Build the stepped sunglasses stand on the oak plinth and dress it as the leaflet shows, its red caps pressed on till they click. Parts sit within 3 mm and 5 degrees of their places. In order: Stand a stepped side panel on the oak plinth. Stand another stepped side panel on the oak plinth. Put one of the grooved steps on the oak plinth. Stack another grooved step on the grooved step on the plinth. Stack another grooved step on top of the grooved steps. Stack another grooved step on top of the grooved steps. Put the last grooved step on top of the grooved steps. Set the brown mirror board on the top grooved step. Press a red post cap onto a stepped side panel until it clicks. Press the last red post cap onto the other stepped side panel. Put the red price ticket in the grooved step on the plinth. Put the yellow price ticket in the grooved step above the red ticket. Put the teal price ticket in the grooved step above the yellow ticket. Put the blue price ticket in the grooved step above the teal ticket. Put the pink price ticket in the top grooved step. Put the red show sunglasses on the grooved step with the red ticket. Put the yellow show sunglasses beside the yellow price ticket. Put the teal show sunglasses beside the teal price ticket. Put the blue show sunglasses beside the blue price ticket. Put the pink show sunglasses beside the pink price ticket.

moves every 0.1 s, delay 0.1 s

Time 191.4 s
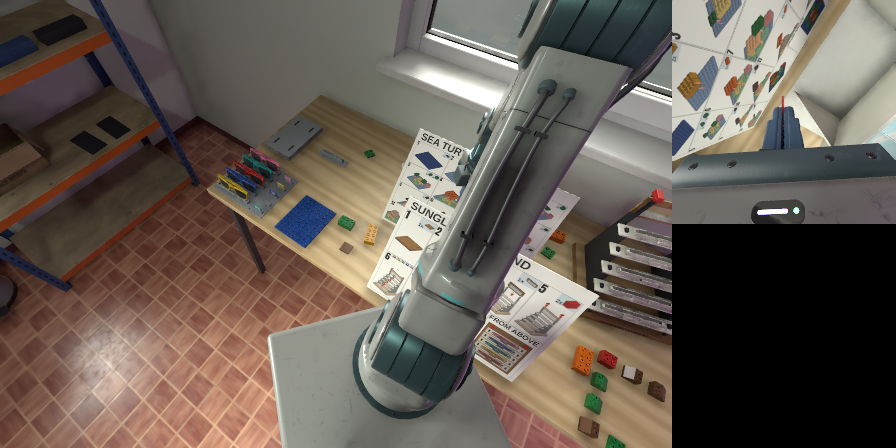C557 R577660370500600500504500400001e555531320 E486557

B485501450
R499500501 B490501463
B494500478
R498500501 B498500491
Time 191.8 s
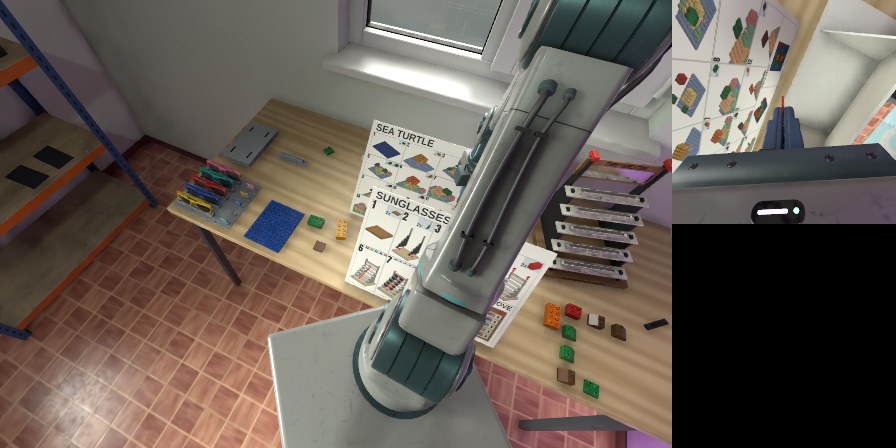C557 R577660370500600500504500400001e554531322 E486557

B503500490
B509500476
B515500458
B519499444
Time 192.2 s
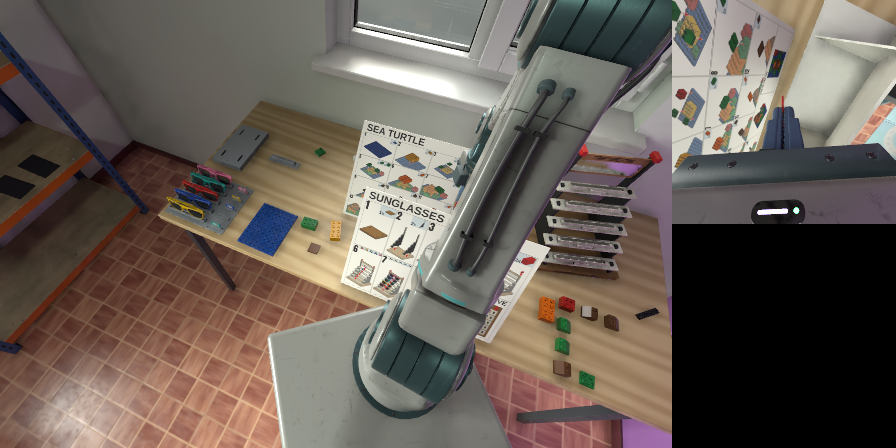C557 R577660370500600500504500400001e554531323 E486557

R501500500 B522499435
B524499429
R501500500 B526498426
B526498424
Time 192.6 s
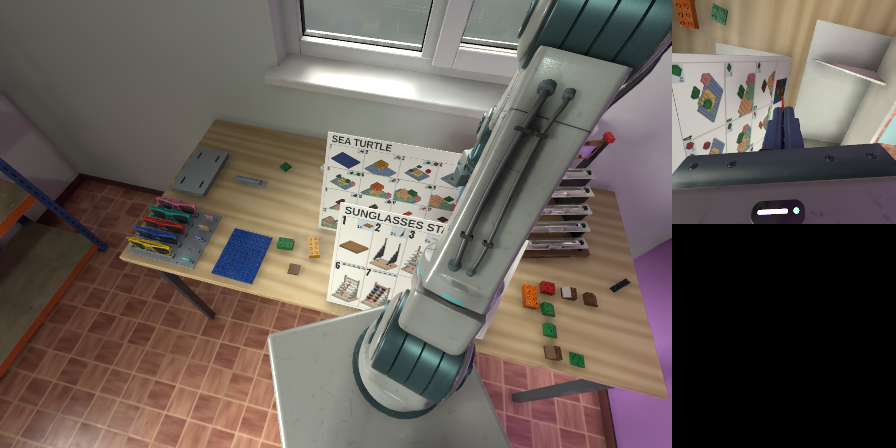C557 R577660370500600500504500400001e555531323 E486557

B524498429
B521499438
B518499449
B514499462
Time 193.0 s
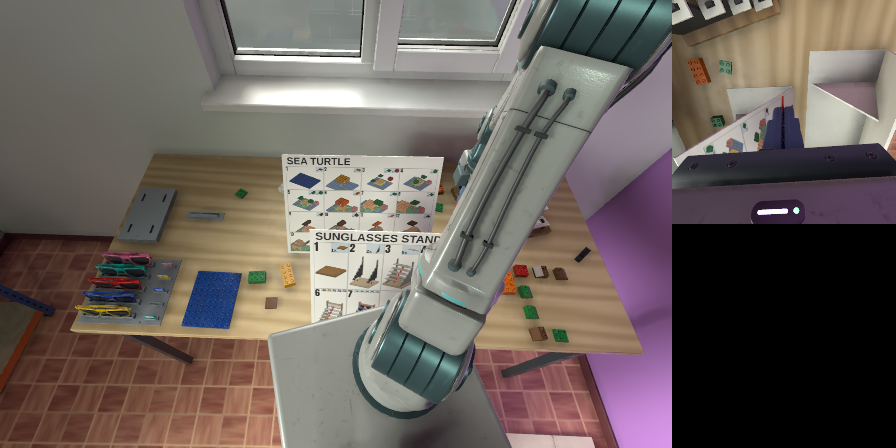C557 R577660370500600500504500400001e554531322 E486557

B508500477
R499500500
hold
hold
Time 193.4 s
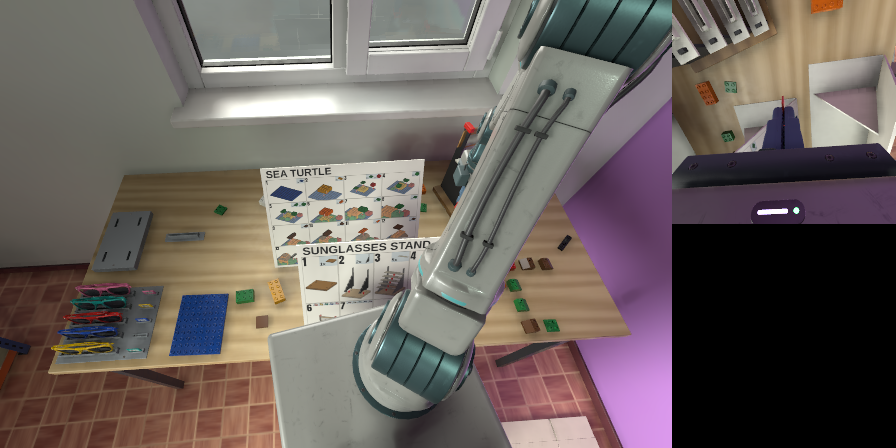C557 R577660370500600500504500400001e553531322 E486557

hold
hold
hold
hold
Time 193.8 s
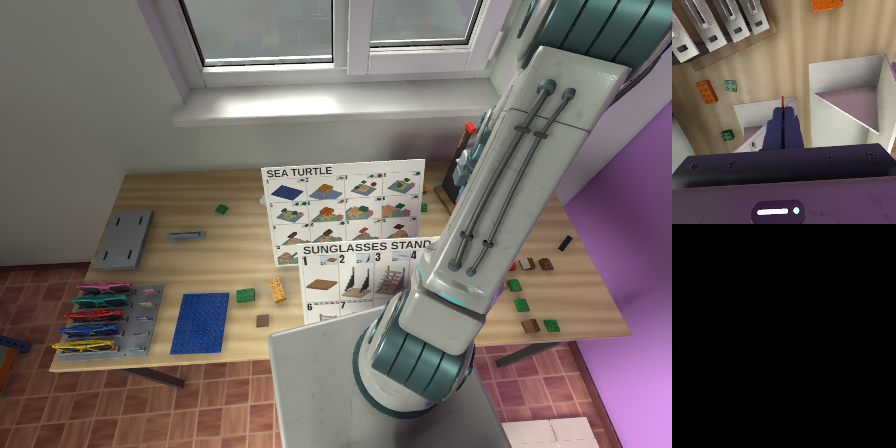C557 R577660370500600500504500400001e553531322 E486557

hold
E511500
E533500
E553500
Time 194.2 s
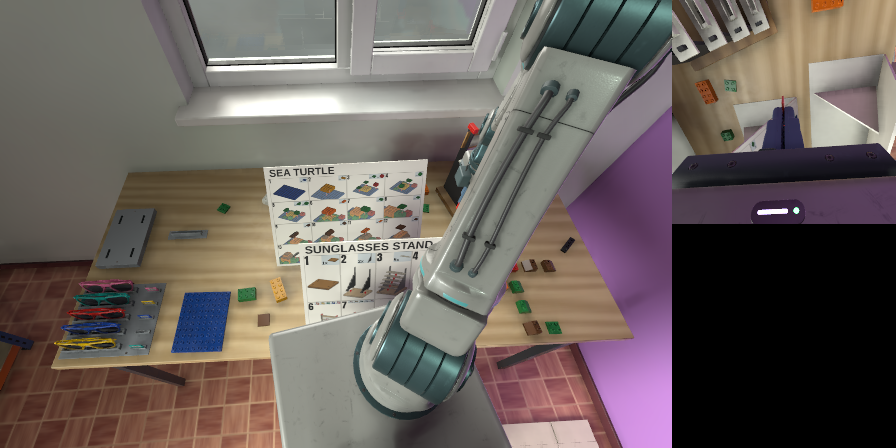C557 R586660364500600500497500400001e560531318 E490557

E556500
E540500
hold
hold
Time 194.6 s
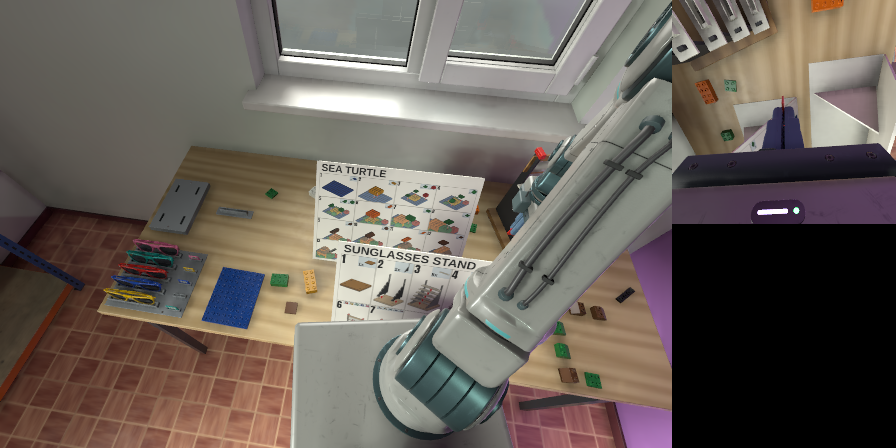C557 R607660349500600500481500402001e573531307 E499557

hold
hold
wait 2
R514509501500498501500
R528519502500495502500
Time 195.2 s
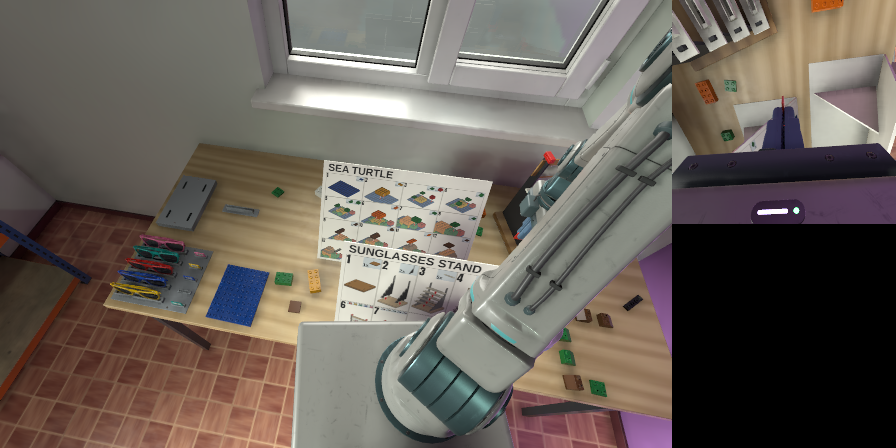C557 R608660348500600500480500402001e576532308 E500557

R537526503500494503500
R539527503501493503500
R540527502501493503500
R540528502501493503500
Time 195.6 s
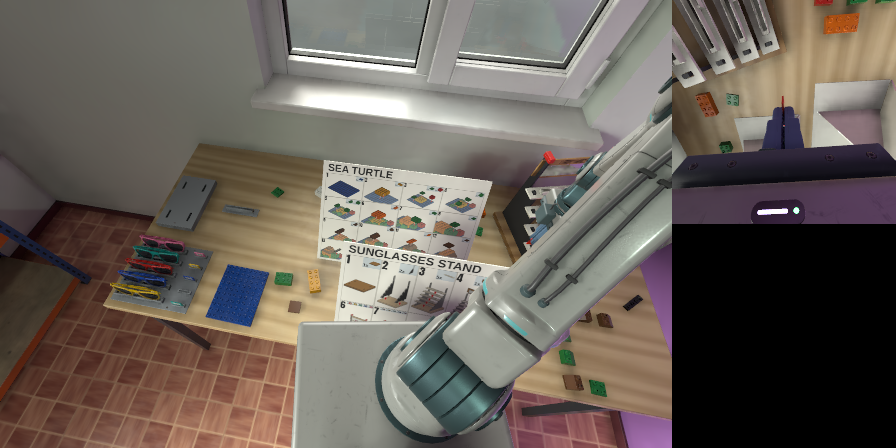C557 R624671349496600500489500401001e592544310 E500557

R540529502501493503500
R540528502500493503500
R540527502500494503500
R540528502500494503500
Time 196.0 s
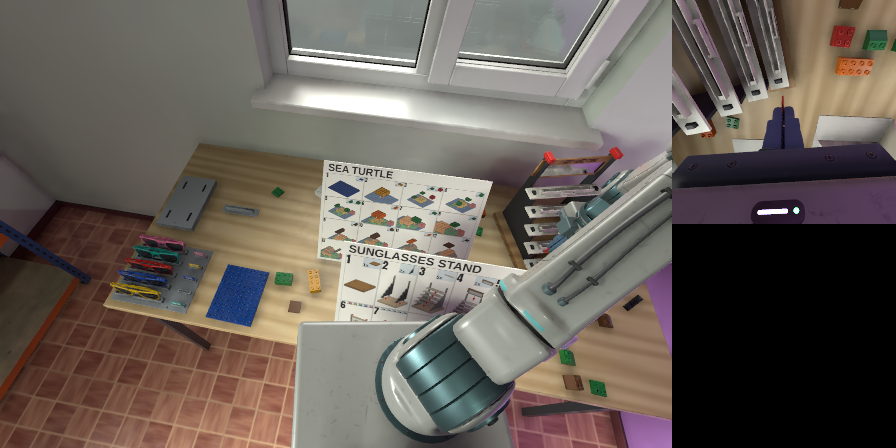C557 R641683350490600500500500400001e607560311 E500557

R540527501500493503500
R538525502501494502500
R527523501501496501500
R514520500
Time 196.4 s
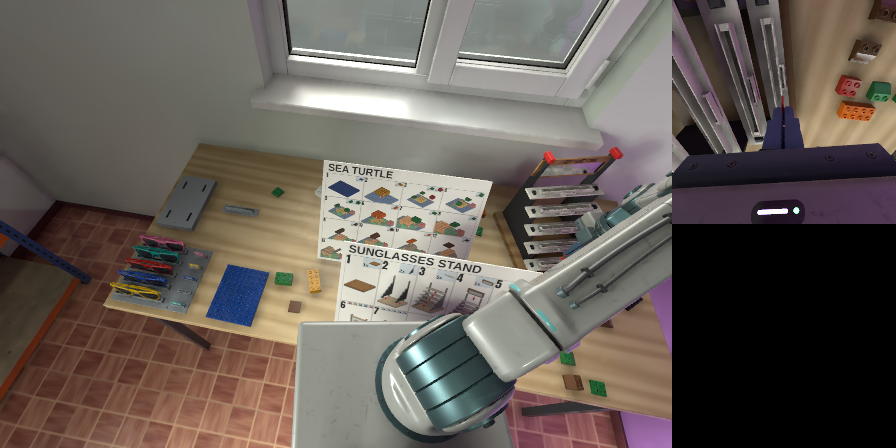C557 R658695351486599499509500400001e617578310 E500557

R505512501500499500500
hold
hold
hold
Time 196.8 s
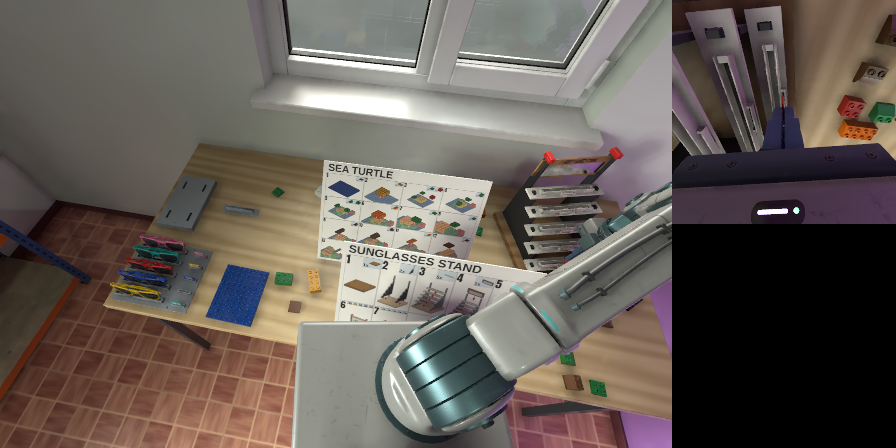C557 R660699351486599499510500401001e618581311 E500557

hold
R499503500
R499505500
R499506500
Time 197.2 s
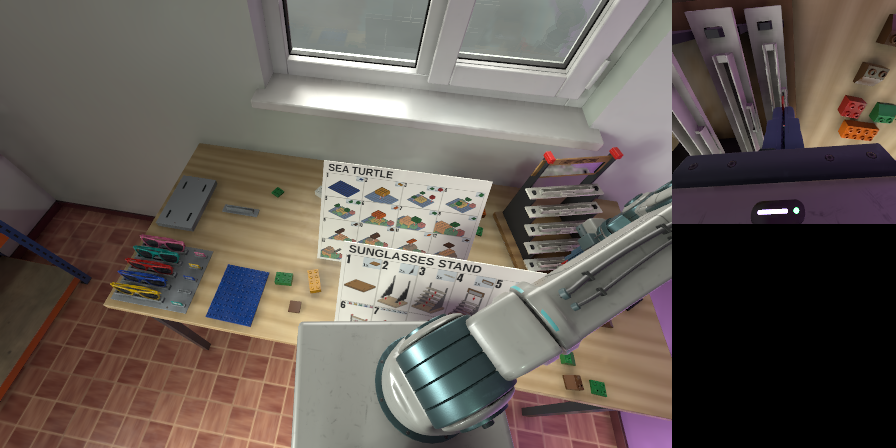C557 R660701351486599499510500401001e619582311 E500557

R500505501500500499500
R501503500
R502501500500500498500
R502501500500500496500
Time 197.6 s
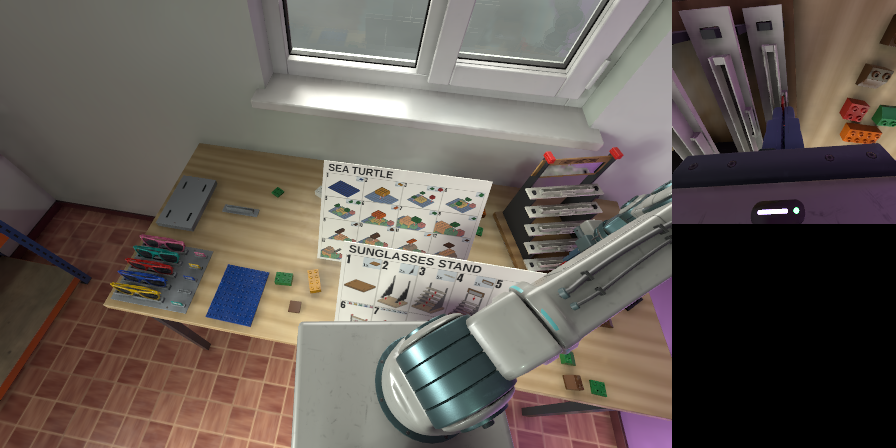C557 R660702351487599499510500401001e619582311 E500557

R499502500501500494500
R498502500501500492500
R499502500501500492500
R499503500500500495500
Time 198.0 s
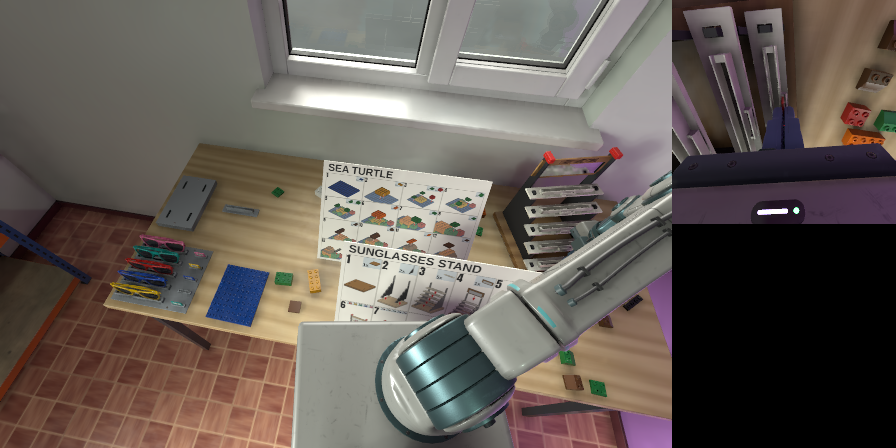C557 R660703351498600500510500401001e616579313 E500557

R499503500500500497500
hold
hold
R500501500
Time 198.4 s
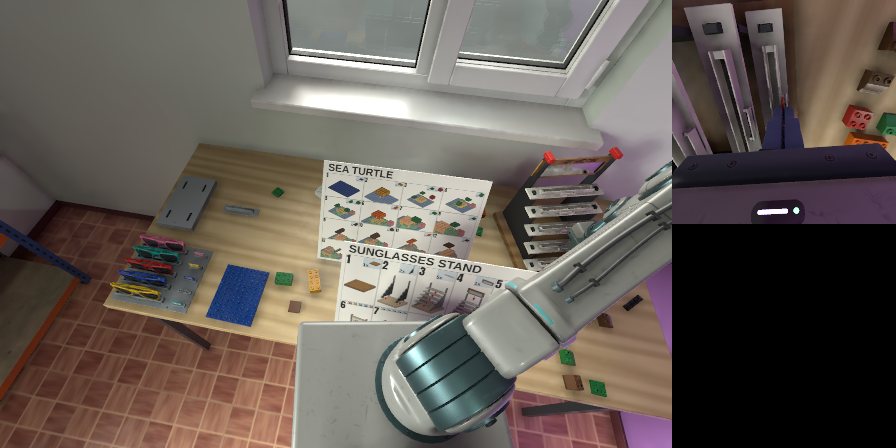C557 R660703351500600500510500401001e615578314 E500557

hold
R500501500500500500513
hold
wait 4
R500492500e496493501
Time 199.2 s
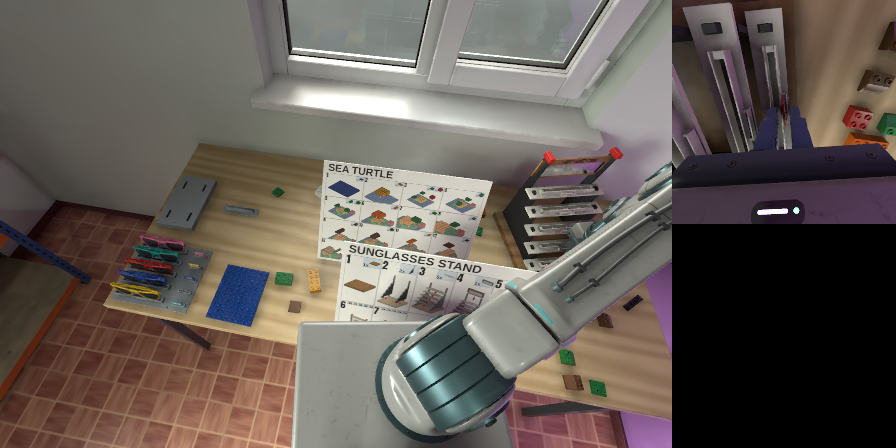C557 R660704351500600500510500401014e615578314 E500557

R498484500e494487500
R490481500e492482500
R481483499e488477500
R469482499500501500500
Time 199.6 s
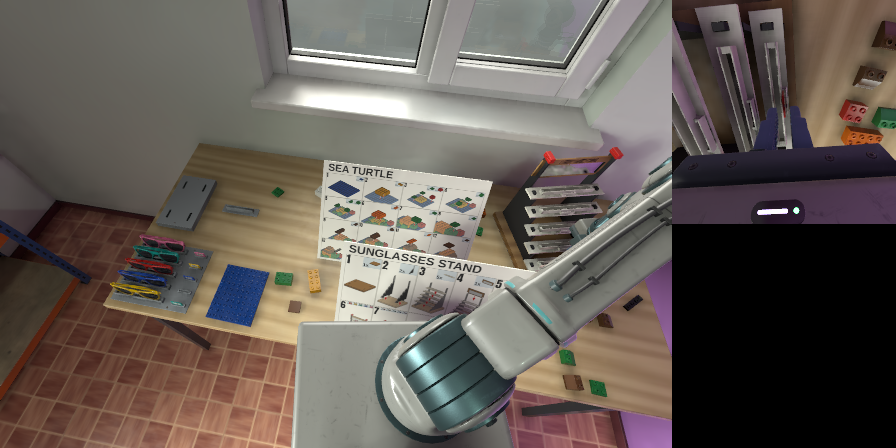C557 R657698351500600500510500401014e611571315 E500557

R460480499
R454479500500502501500
R450480501
R447482502500502500500
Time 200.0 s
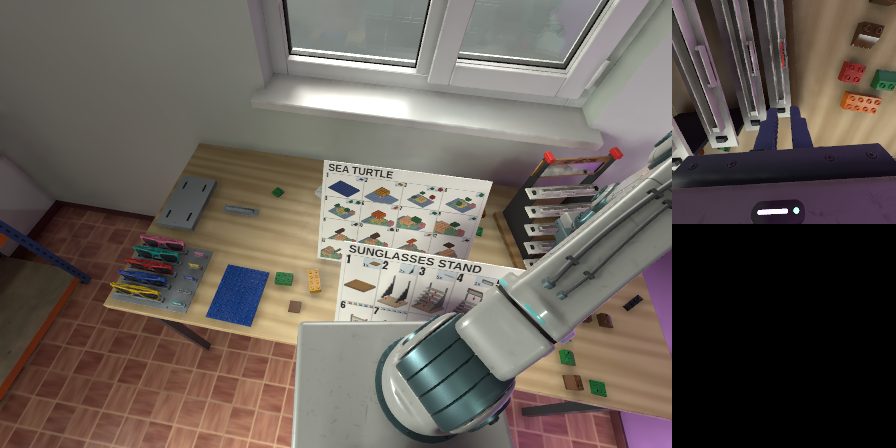C557 R636688351500600501508501400014e601557315 E500557

R446484502
R446486502499501501500
R446488503499502501500
R445490504
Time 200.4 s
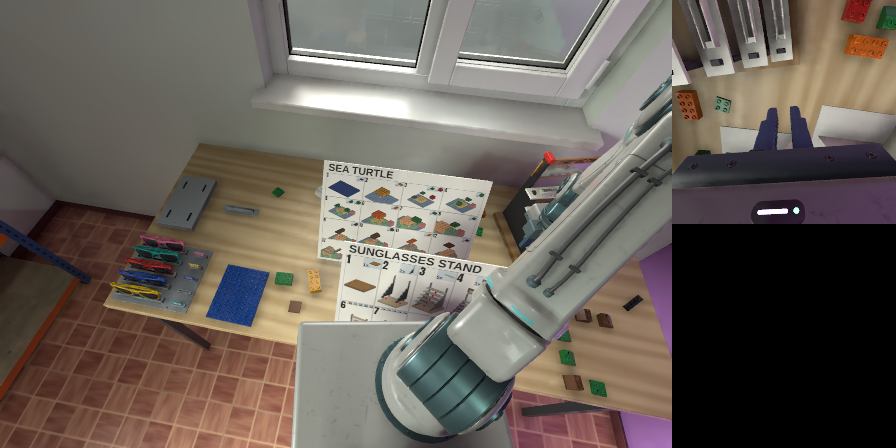C557 R616682352500600500506500400014e587546318 E500557

R444492504500501500500e464484510
R445494504500502500500e464486511
R445495505e465489510
R445496505500501501500e465491509
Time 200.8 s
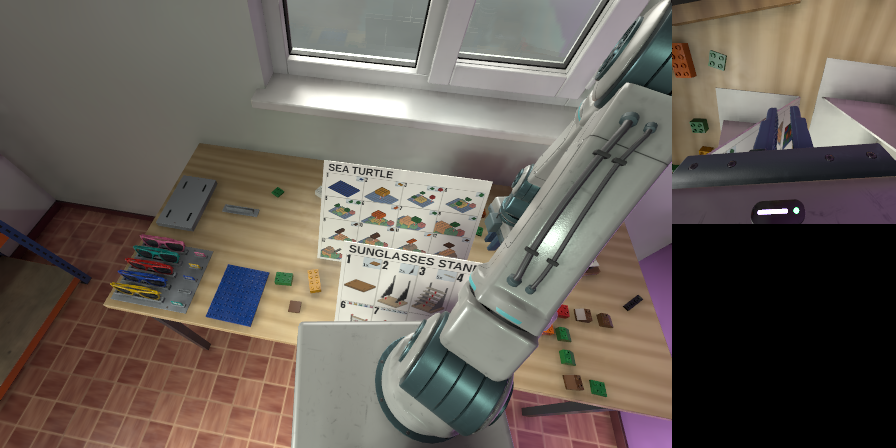C557 R589679353501600500503500400014e572540322 E500557

R444497505500501501500e464493509
R444498505500502500500e464494509
R445499505e463496508
R445500505500501501500
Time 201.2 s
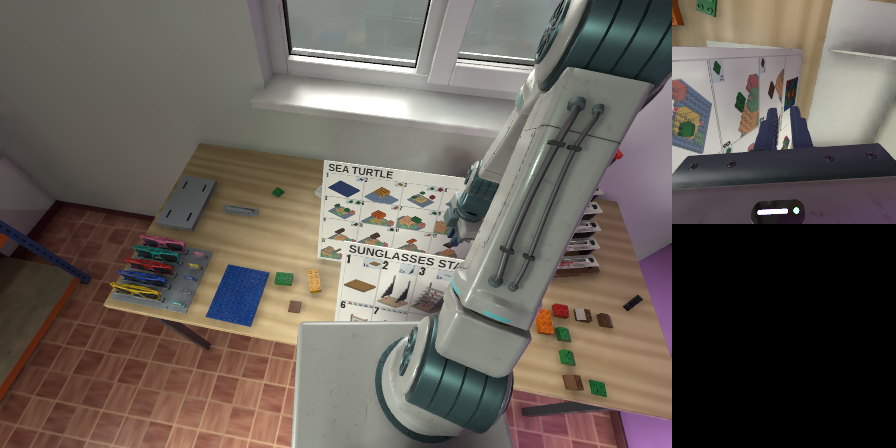C557 R568678355501600500501500400014e555537326 E500557

R444501505500502501500
R444501505
R444501505500501500500
R445502505500502500500
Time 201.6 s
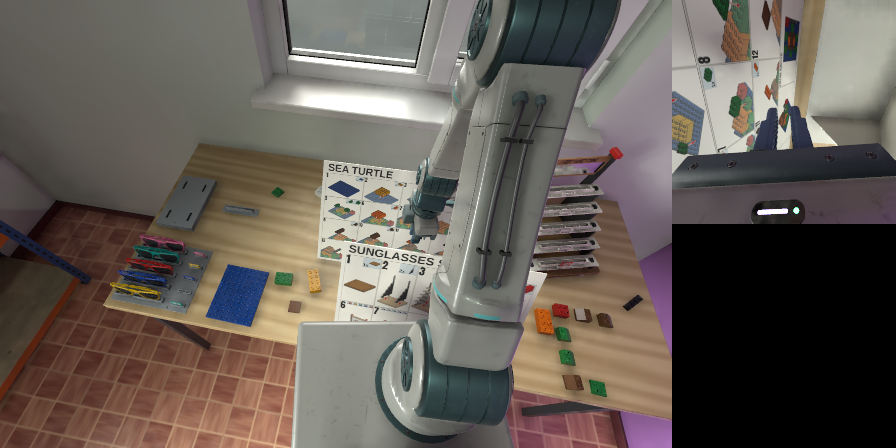C557 R544678357500600500499500400014e539536328 E500557

R445503505
R445503504500501500500
R444503503500502500500
R444503503e459507496
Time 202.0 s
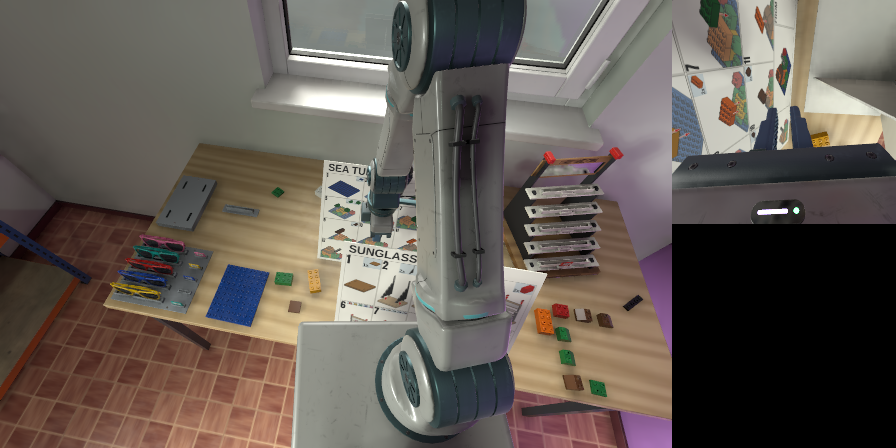C557 R517680359501600500496500400014e521538328 E500557

R445504503500501501500e460508495
R445504503500501501500
R445504502500502500500
R444504501500502500500
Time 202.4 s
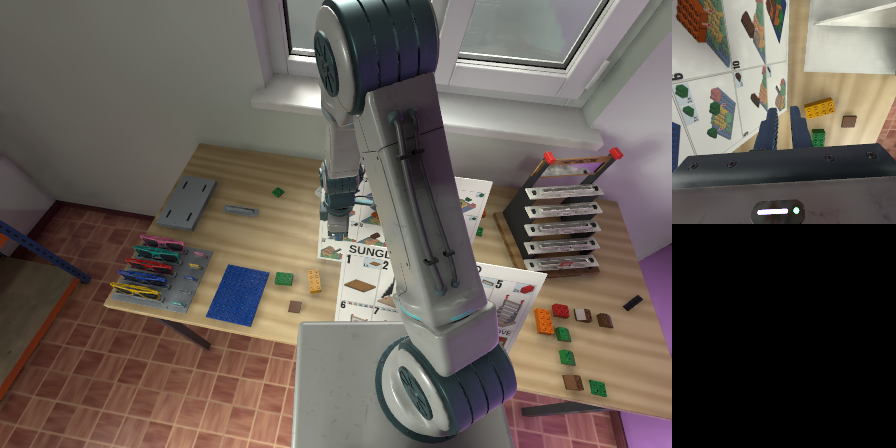C557 R496681359500600500494500400014e503542325 E500557

R444505500
R445505500500501501500
R445505499500502501500
R445505498
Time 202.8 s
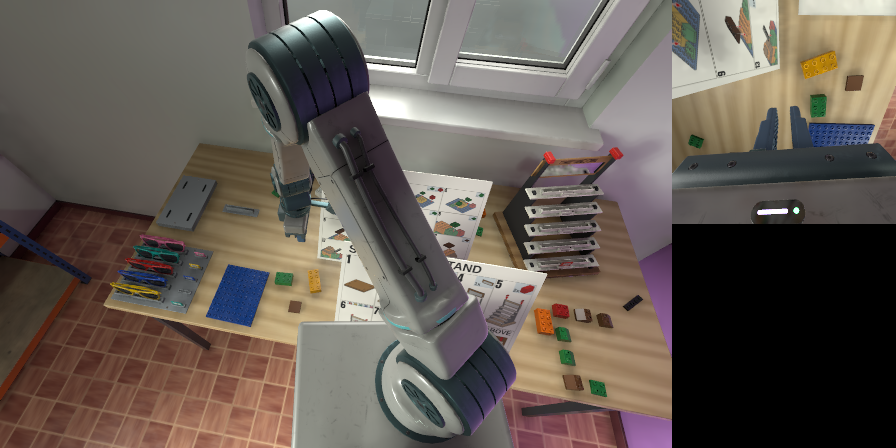C557 R472683359500600500491500400014e489548321 E500557

R445505498500501500500
R445506497500502500500e467520486
R445507496
R445507495500501500500
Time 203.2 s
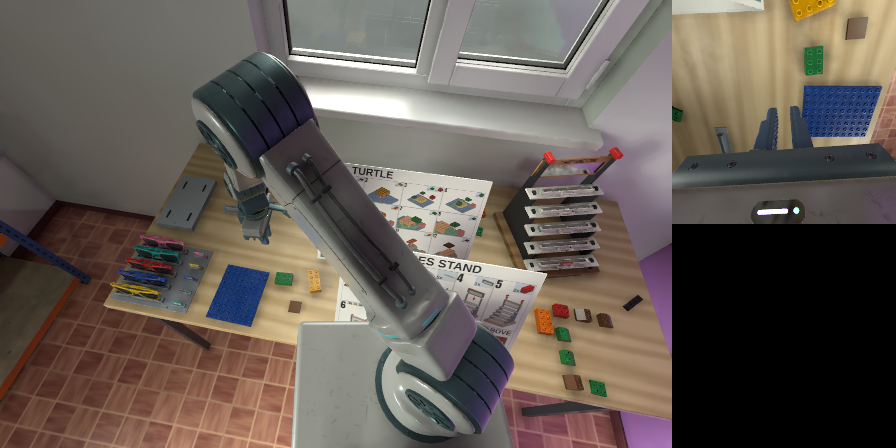C557 R445686357500600499489500401014e475557315 E500557

R446508496500502500500
R446509495
R446511494501501501500
R446513493501501501500
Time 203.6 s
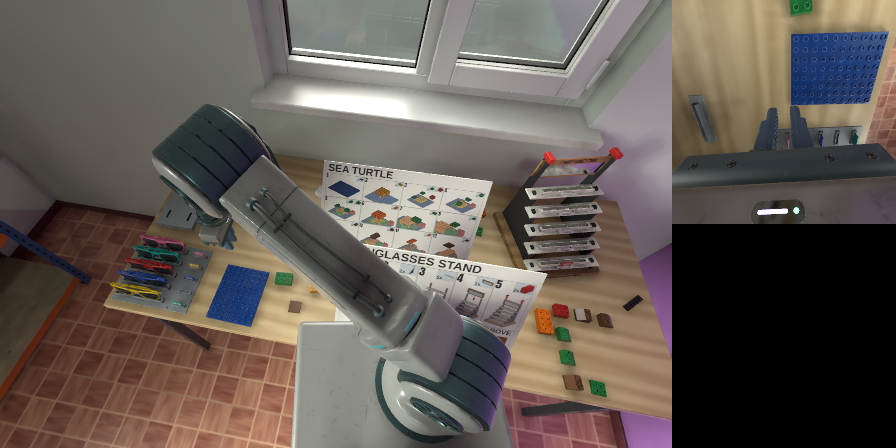C557 R424690355501600499487499401014e464569311 E500557

R447516493500502501500
R451522494e478545492
R457528494500501500500e481549493
R472531495501501500500
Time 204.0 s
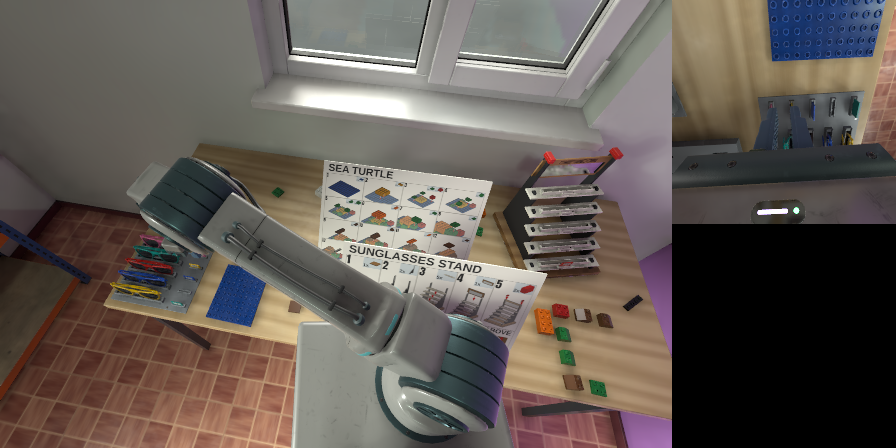C557 R402698352501600499484500401014e455588308 E500557

R487529498501501501500
R497518500
R500506501
hold
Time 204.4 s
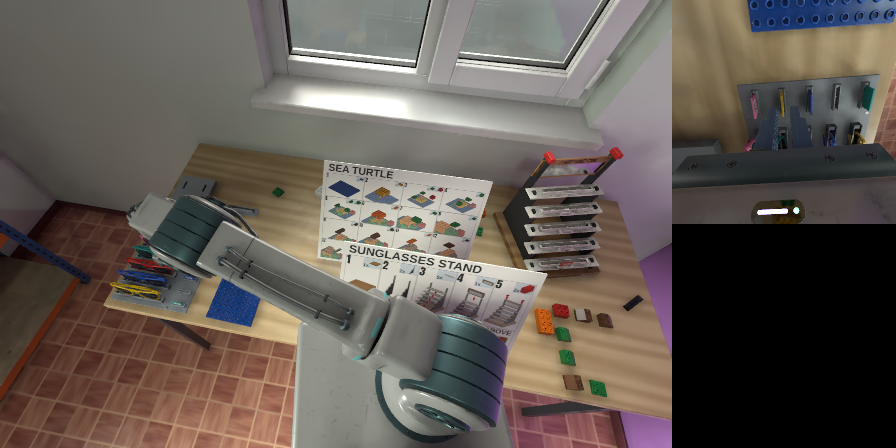C557 R397708351500600500483500401014e453596308 E500557

hold
R500506501
R501512501
R501513501499501500500
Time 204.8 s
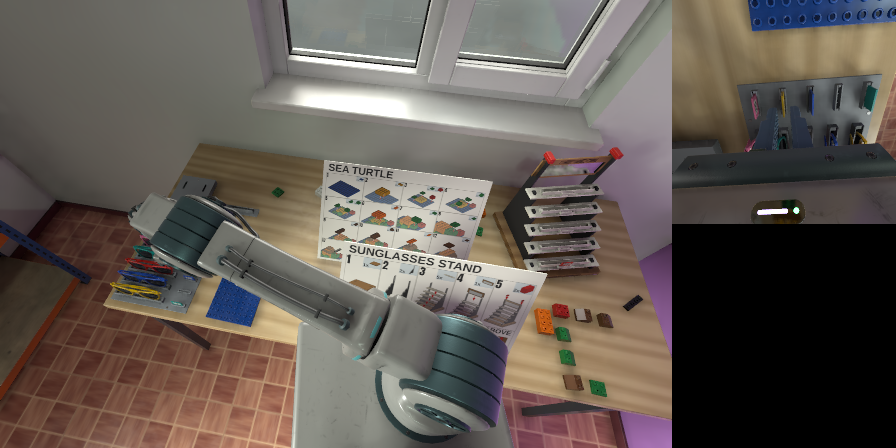C557 R397710352500600500483500401014e453599309 E500557

R500511501
R500506500500500500500
hold
hold
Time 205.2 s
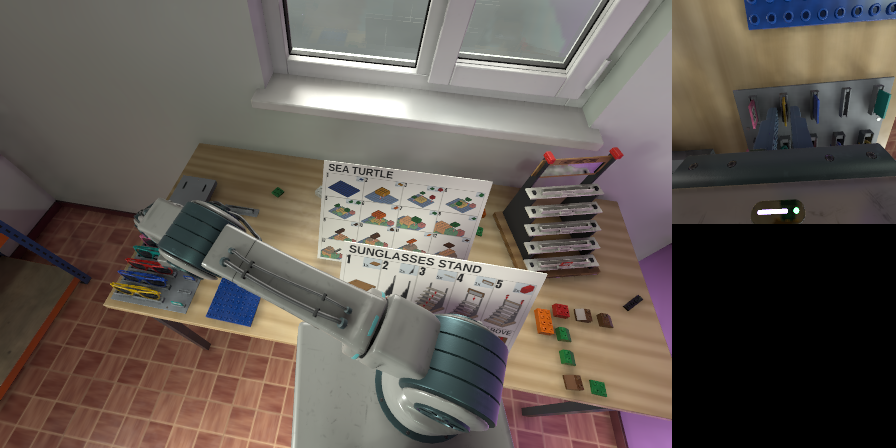C557 R397713352500600499483500401014e453601310 E500557

R500500500500500500486
R500500500
hold
hold
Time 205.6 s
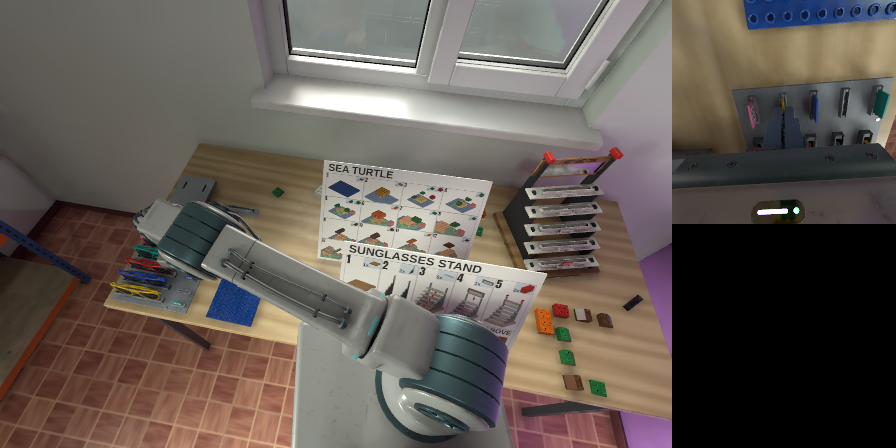C557 R397713352500600500483500401001e453601310 E500557

hold
hold
R502485501
R507469502
R521462505500499501500
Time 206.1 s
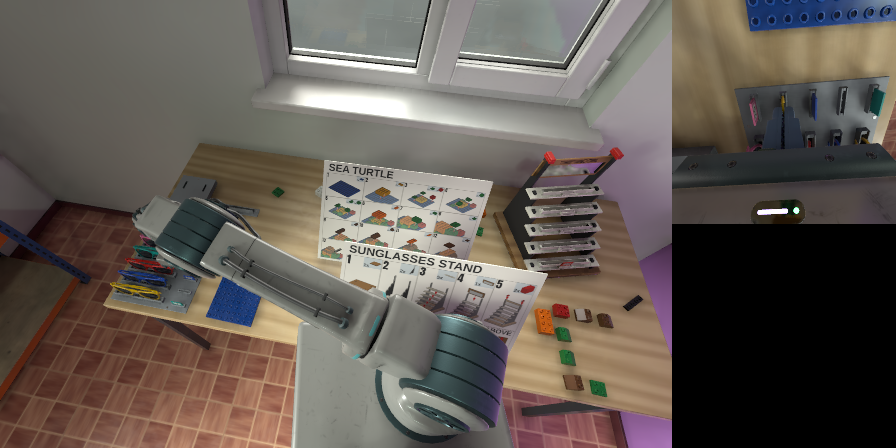C557 R398707352500600500483500401001e454595309 E500557

R536467506500498501500
R545472508
R549476508500499500500e521456505
R550479507500498501500e523460505
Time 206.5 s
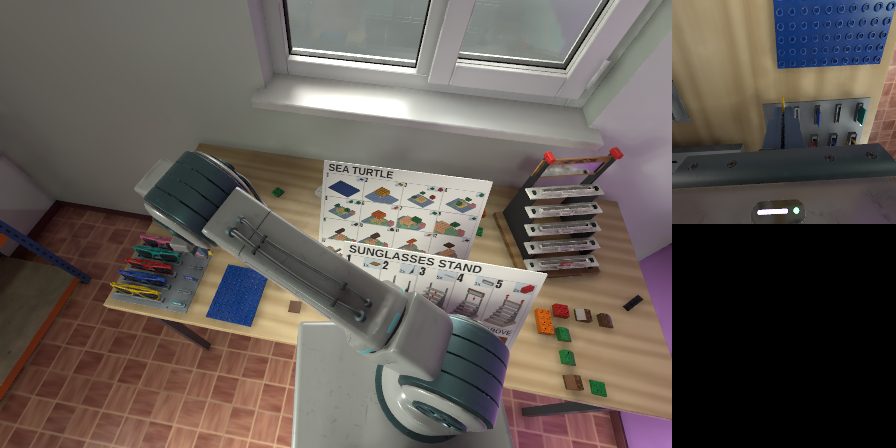C557 R416695355499600500485500401001e462574311 E500557

R551481506
R552483505500498500500
R553485505
R553486504500498500500
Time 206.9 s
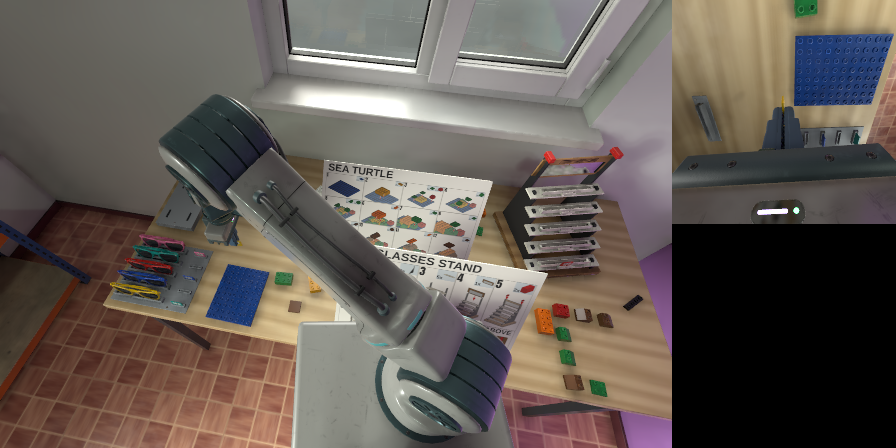C557 R438687358497600500488500401001e473559315 E500557

R553487503
R553488502500499501500
R554490501499498501500
R554491501
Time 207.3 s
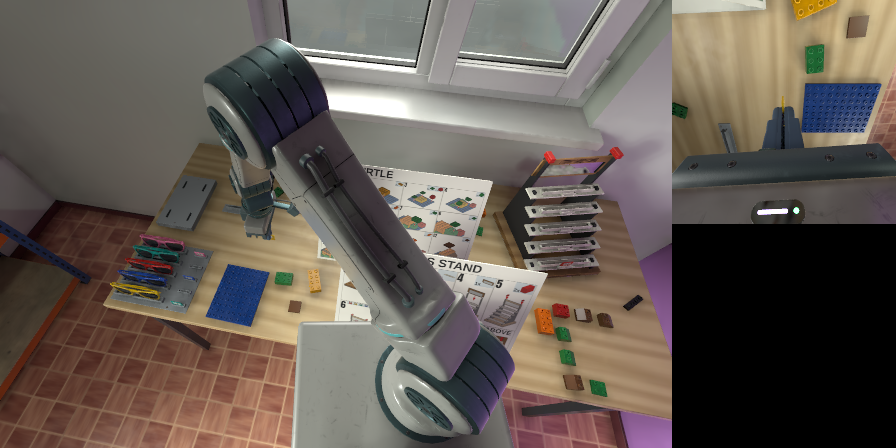C557 R461682359496600500491500400001e488548320 E500557

R554491501500499500500
R554492499500498500500e532483506
R555493499e534485506
R554494499500499501500e537487506
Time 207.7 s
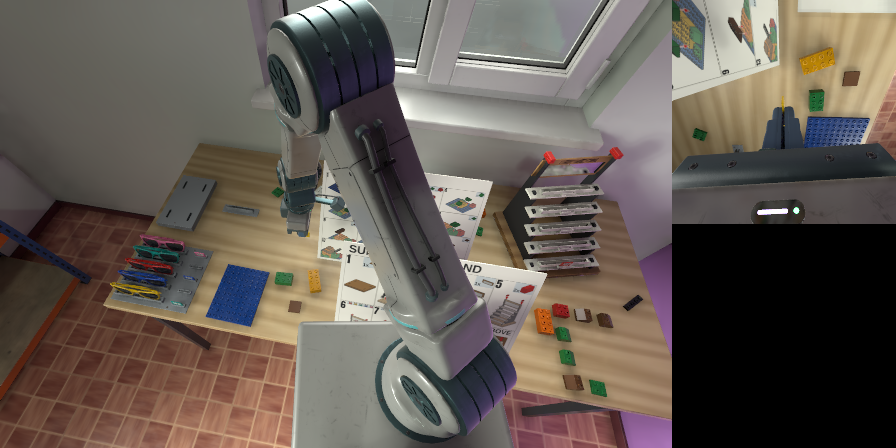C557 R487678359495600500493500400001e503541323 E500557

R554494499500498501500
R554494499
R554495498500499500500
R554496498500498501500
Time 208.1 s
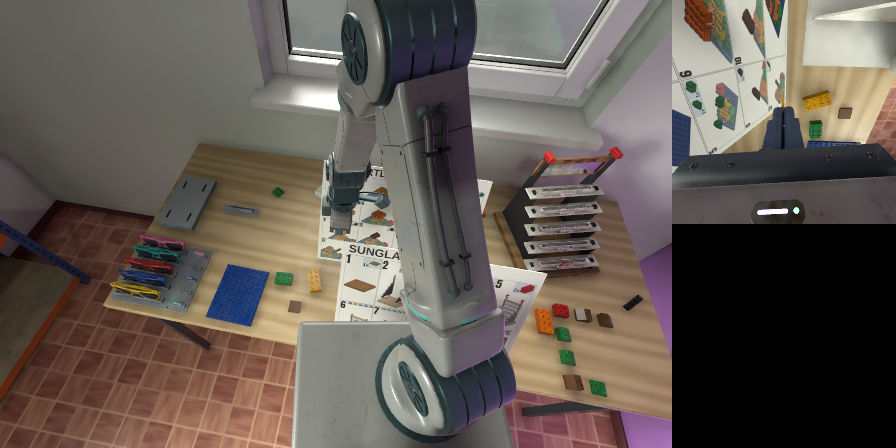C557 R507676359494600501495500400001e520536325 E500557

R555496498
R555497499500499500500
R554498498500498500500
R555498498
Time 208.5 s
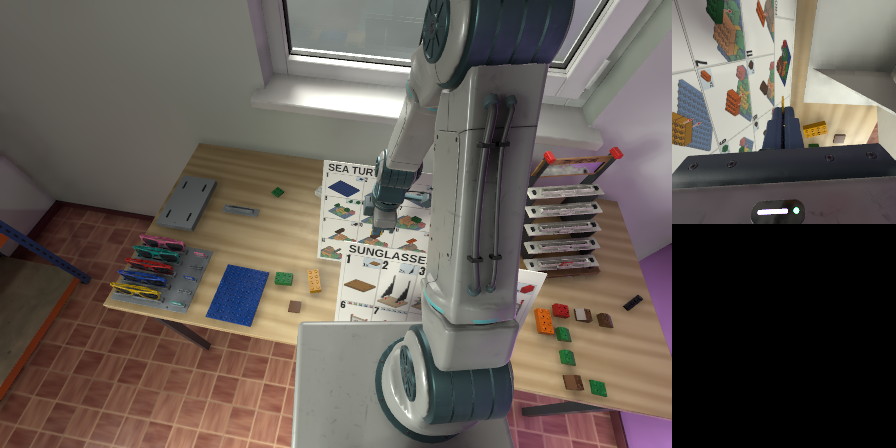C557 R534674358493600501498500400001e539534325 E500557

R555498498499499501500
R554499498499499501500
R554500498500498500500e534502495
R555500498500498500500e532503495
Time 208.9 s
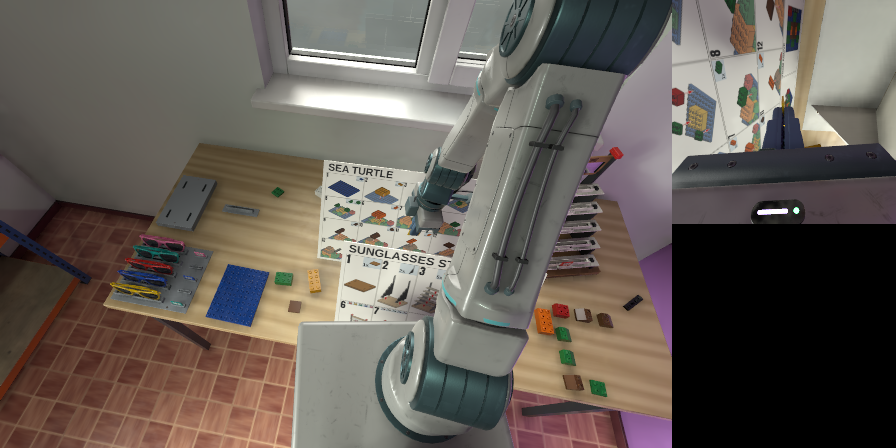C557 R555674358492600500500500400001e555535323 E500557

R555500498500499501500e533505495
R555502499500499501500e533507494
R554502499500498500500e532508494
R554503499500498500500e531510495
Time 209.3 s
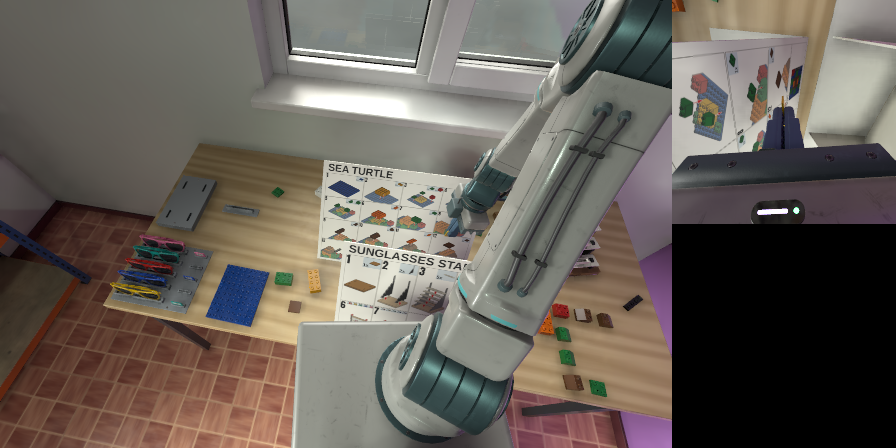C557 R578675358491600499502500400001e569537321 E500557

R554504499e531512496
R555505500500499501500e531514496
R554505501500498501500e530515496
R554506500e529517497
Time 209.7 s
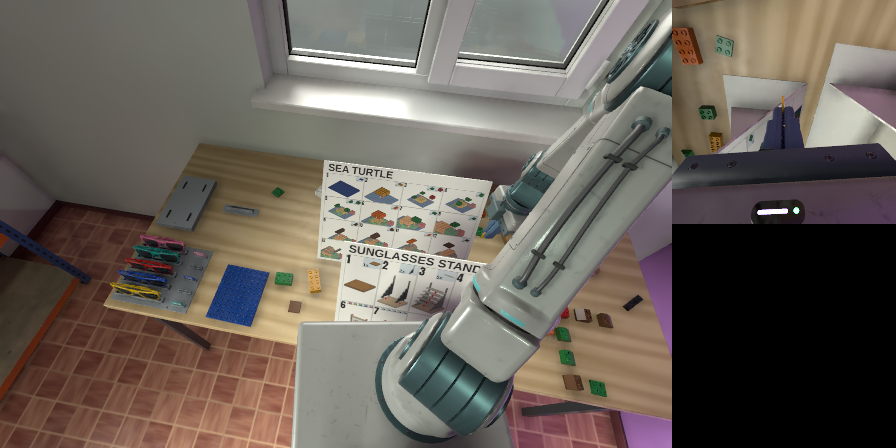C557 R602677358489599499505500400001e583543319 E500557

R554507500500499500500e529519497
R552507501500498500500e528521497
R548507502e525521498
R538506501501499500500e520518499
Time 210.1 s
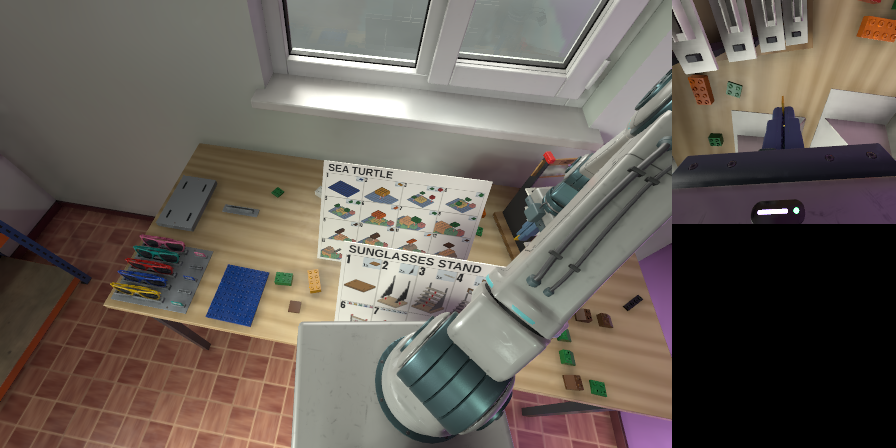C557 R624680358488599499507499400001e595552318 E500557

R528505501
R522504501500499500500
R520504501
R520504501
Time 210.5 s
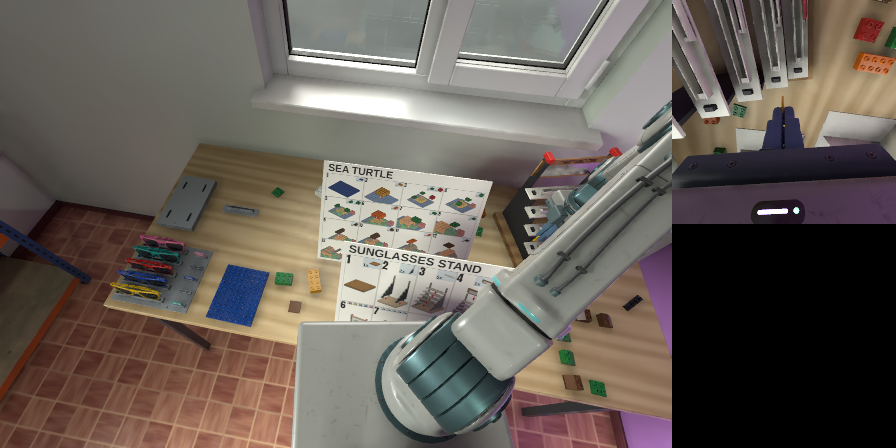C557 R635682359488599499508500400001e601558318 E500557

R520504501
R520504501
R520504501500499500500
R519504501
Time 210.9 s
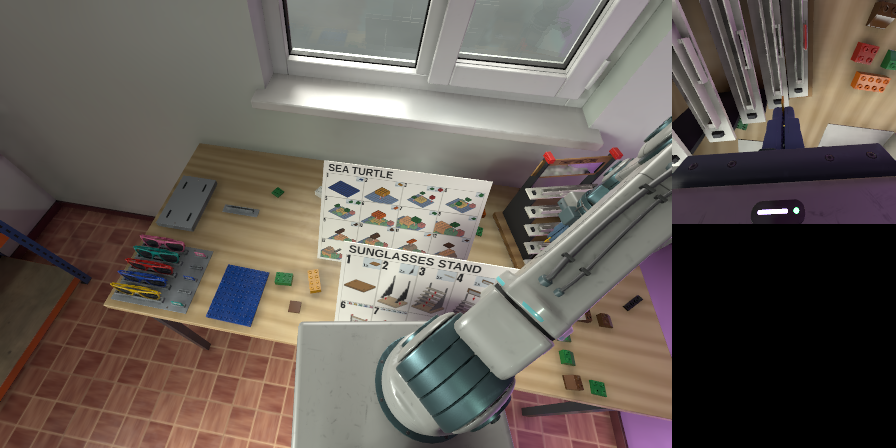C557 R645684359488599499509500400001e605563317 E500557

R519504501
R520505501500500501500
R520505501
R519505501500499500500
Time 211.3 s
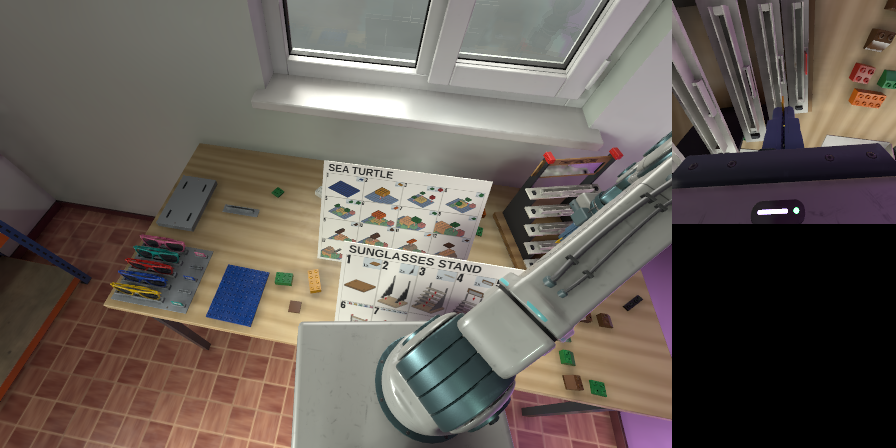C557 R652686360487599499509500400001e609570317 E500557

R518506501
R514510501
R509514501
R503510500
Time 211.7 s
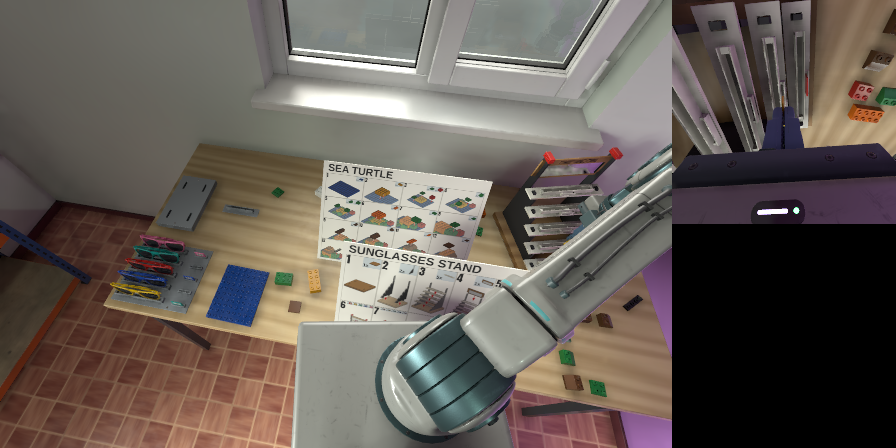C557 R658690360487599498510500400001e613577318 E500557

R501503500
hold
hold
R500503501
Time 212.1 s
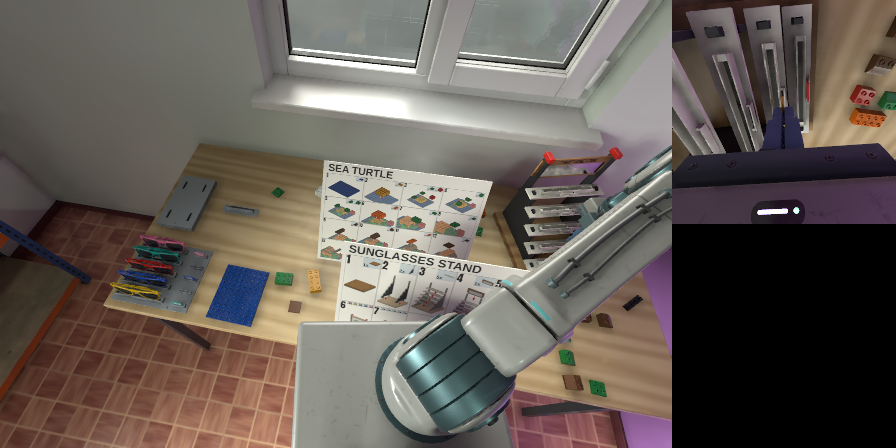C557 R659691360487599498510500400001e613578318 E500557

R500506501
R500507501
R500505500
R501503500501500500500
